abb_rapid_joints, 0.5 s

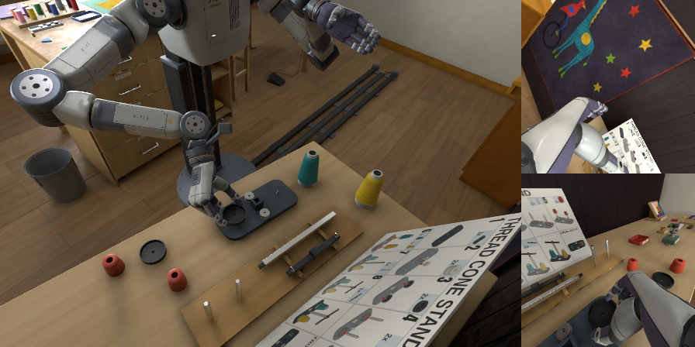R joints 30 74 -54 120 12 -71 145, 536 -404 43, 62 19 -76, 31 -95 1, 39, tips 15 2 125, 15 67 126, 7 45 62, -10 43 56, -22 42 50. L joints 46 20 -40 134 2 -85 140, 544 23 348, 62 -78 -2, -76 -61 22, 96, tips 15 12 123, 21 -106 124, 4 -106 125, -13 -107 122, -28 -104 102. Torso joints 662. Base. Camera 837 -660 601, -44 53 -73, 76 65 2
T_ROB_R: MoveAbsJ [30.4,74.1,-53.8,120.3,12.0,-71.4,144.7], vmax, fine, tool0;
T_ROB_R: g_MoveTo 39.1;
T_ROB_R: Set_thumb [15.0,1.7,124.6];
T_ROB_R: Set_index [14.6,67.1,125.6];
T_ROB_R: Set_middle [6.8,44.6,62.5];
T_ROB_R: Set_ring [-10.2,43.3,55.7];
T_ROB_R: Set_little [-22.0,41.5,50.5];
T_ROB_L: MoveAbsJ [46.1,19.8,-40.2,134.1,1.9,-85.3,139.7], vmax, fine, tool0;
T_ROB_L: g_MoveTo 96.0;
T_ROB_L: Set_thumb [15.0,12.0,123.1];
T_ROB_L: Set_index [21.1,-105.6,124.2];
T_ROB_L: Set_middle [4.0,-106.2,125.3];
T_ROB_L: Set_ring [-12.6,-106.9,121.5];
T_ROB_L: Set_little [-28.2,-104.4,102.2];
Set_torso [661.6];
Set_base [0.0,0.0,0.0];

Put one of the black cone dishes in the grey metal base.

T_ROB_R: MoveAbsJ [29.4,73.2,-54.3,119.2,10.4,-70.7,145.6], vmax, fine, tool0;
T_ROB_R: g_MoveTo 24.0;
T_ROB_R: Set_thumb [15.4,20.7,124.4];
T_ROB_R: Set_index [17.4,49.9,120.2];
T_ROB_R: Set_middle [6.8,44.7,62.4];
T_ROB_R: Set_ring [-10.3,43.6,55.6];
T_ROB_R: Set_little [-21.6,41.6,50.4];
